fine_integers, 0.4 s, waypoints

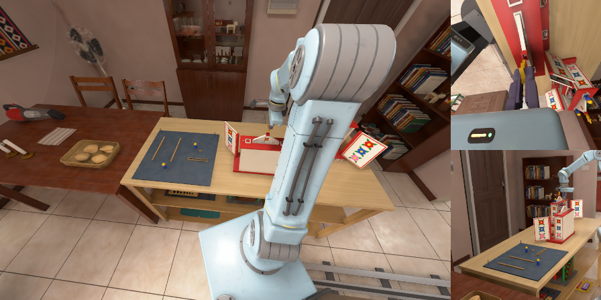R 436 -197 344, 0 0 -100, 90 -44 0, 5. Base. Head -19 49. Camera 14 159 770, 62 -21 -76, -32 -95 0
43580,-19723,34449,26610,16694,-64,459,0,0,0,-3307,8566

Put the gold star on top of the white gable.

43640,-19673,34189,26623,16686,-57,0,-3,-4,-1,-3304,8565
